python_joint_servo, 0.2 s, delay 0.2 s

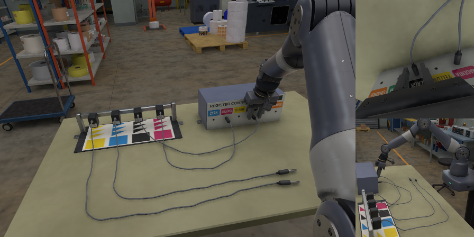R joints 17 60 60 8 43 -22, 682 -163 60, 31 0 -95, 0 100 0, 32. Torso joints 544. Base. Camera -51 247 545, 85 -11 -52, -16 -99 -5
arm.servo_j([0.289, 1.047, 1.051, 0.137, 0.745, -0.377])
arm.gripper.move(0.032)
torso.move(0.544)
base.move(0.000, 0.000, 0.000)

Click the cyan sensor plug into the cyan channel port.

arm.servo_j([0.288, 0.959, 1.140, 0.105, 0.740, -0.279])
